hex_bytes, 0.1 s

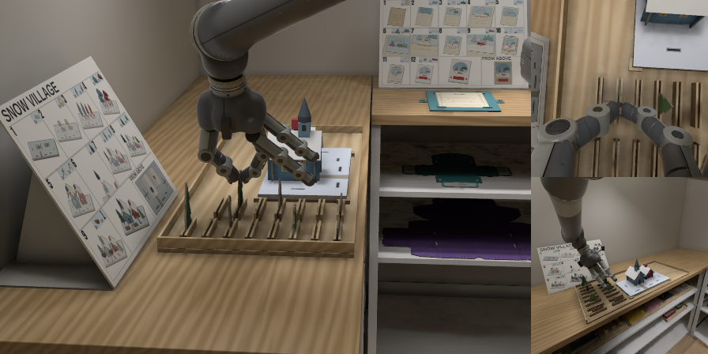R -55 443 1411, 5 92 39, 99 0 -12, 0, tips 0 -11 176, 30 124 158, 0 10 178, -30 124 158. Base. Camera 531, -1 31 95, 100 2 0

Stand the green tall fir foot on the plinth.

8207FF7B07DF80084EFFF8008307DE8007E281E8007CD7C3800800800800800800
